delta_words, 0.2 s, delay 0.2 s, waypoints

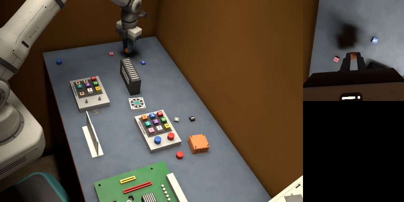R -14 820 1125, 0 100 -1, 78 -1 -63, 17. Camera 880, 8 71 70, 99 -12 0

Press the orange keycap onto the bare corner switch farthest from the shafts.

R left 35 up 11 near 42 ccw 12 close 17
